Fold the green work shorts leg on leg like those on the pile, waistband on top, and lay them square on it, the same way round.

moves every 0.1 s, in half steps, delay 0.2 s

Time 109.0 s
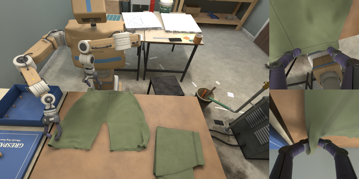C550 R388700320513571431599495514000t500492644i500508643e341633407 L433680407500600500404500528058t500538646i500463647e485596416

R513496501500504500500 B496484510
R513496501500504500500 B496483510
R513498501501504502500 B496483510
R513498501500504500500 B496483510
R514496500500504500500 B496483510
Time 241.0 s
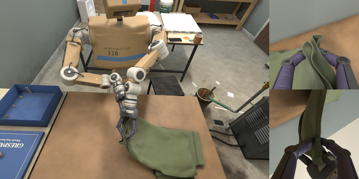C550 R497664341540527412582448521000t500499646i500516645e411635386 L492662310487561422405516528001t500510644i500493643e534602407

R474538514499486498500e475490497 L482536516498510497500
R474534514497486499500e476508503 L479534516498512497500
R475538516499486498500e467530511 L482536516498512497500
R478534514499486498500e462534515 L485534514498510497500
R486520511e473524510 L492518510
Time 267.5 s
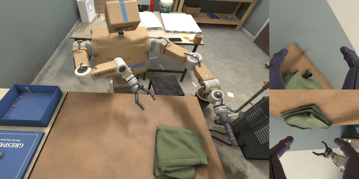C550 R526669366561548438568509573092t500445646i500554647e433631386 L618654299509524403445420475119t500568646i500432647e598631423

hold
hold
hold
L496494505
hold
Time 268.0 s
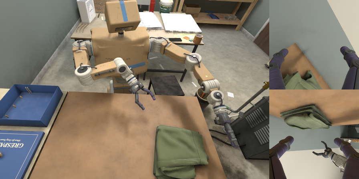C550 R526669366561548438568509573092t500445646i500554647e433631386 L618654299511524404446420474119t500568646i500432647e597631422

hold
hold
R489492502t500499500i500502500 L491494523501504494500t500501500
R481488503499500498500t500497500i500503500 L482490540500510488500i500499500
R474484504i500503500 L482488550500512486500
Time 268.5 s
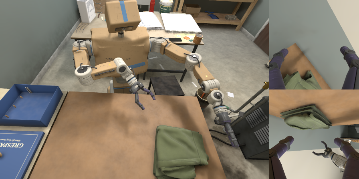C550 R525669366561548438568509573092t500445646i500554647e433631386 L618654299511524404446420474119t500568646i500432647e597631422

R474484504499500498500t500497500i500504500 L480492551502512485500t500501500
R473484503496498498500t500498500 L480492551501514483500
R472484501t500497500i500504500 L479490553501514483500t500501500i500499500
R472484501e476482496 L478490554501516483500
R473484503499500498500t500496500i500503500e477470498 L478490554501516483500t500501500i500499500
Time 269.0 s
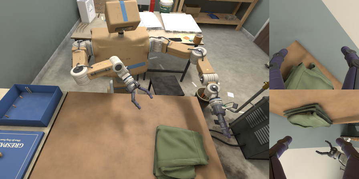C550 R519666366563546437567509574100t500441646i500559647e429630384 L613653311504524403433429480122t500570646i500431646e608627434

R471484502498500497500e472476497 L478490559501516483500e524488549
R469484503498498497500t500496500i500503500 L477490557501516483500i500499500
R469482503t500498500 L476488555502516480500
R471484502499498498500t500497500i500504499e470484498 L477492557502516480500t500501500i500499500
R471482502 L478490559500516481500
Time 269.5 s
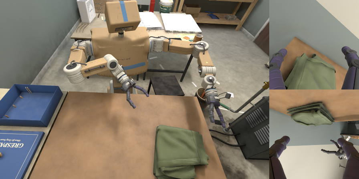C550 R512662365564544437566509574110t500436646i500563647e421625383 L608651325495524403420441489125t500571646i500429646e615624448

R472482504497500499500t500497500i500504500 L479490556503516482500t500501500i500499500
R471480502496500498500 L477486557503516482500e512496545
R471484502t500497500i500503500 L477488557502516480500t500501500e510500541
R471484502498498497500 L476488555500516481500e509504544
R471486502t500497500i500503500 L478492554501514483500t500501500i500499500
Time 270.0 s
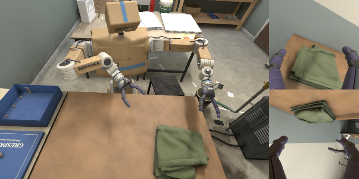C550 R505657365566541437566509575120t500431646i500568647e412621383 L601649341486528405410457501126t500573646i500428646e620625464

R472484501 L479490553501514483500
R473484503497500499500t500497500i500503500 L479490553501514483500
R473484503496498498500 L480490551502514485500
R473484503498498497500t500498500i500502500 L481490548502514485500t500501500i500499500
R475486502 L480490546502514485500
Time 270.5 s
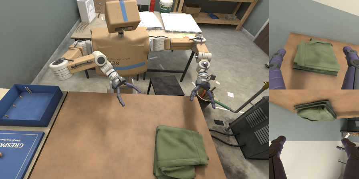C550 R498654365567539437565510575126t500427646i500572646e404620383 L596647355479531407405472512126t500574646i500427646e621629475

R478488502499500498500i500501500 L482490540501512487500
R485490502 L490494525502506492500
L495496510
hold
hold
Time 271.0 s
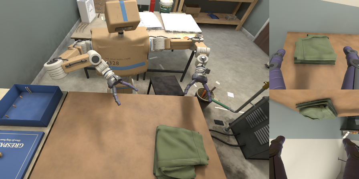C550 R494652365568537437565509575126t500425646i500574646e399620384 L593646363475534409404481519126t500575646i500426646e621632480

hold
hold
L498496501
hold
hold
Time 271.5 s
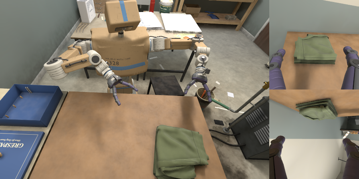C550 R494652365568538437565509575126t500426646i500574646e399620384 L593646363475534409404480519126t500575646i500426646e621632481

hold
hold
hold
hold
hold
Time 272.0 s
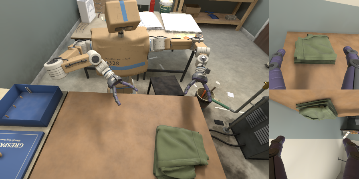C550 R494652365568538437565509575126t500426646i500574646e399620384 L593646363475534409404480519126t500575646i500426646e621632480

hold
hold
hold
hold
hold
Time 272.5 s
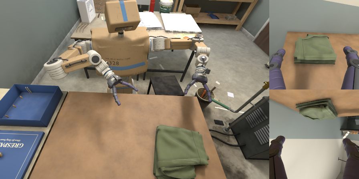C550 R494652365568538437565509575126t500426646i500574646e399620384 L593646363475534409404480519126t500575646i500426646e621632480

hold
hold
hold
hold
hold
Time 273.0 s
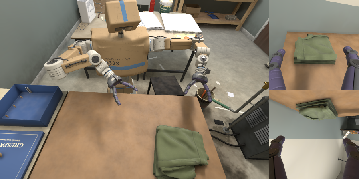C550 R494652365568538437565509575126t500426646i500574646e399620384 L593646363475534409404480519126t500575646i500426646e621632480

done
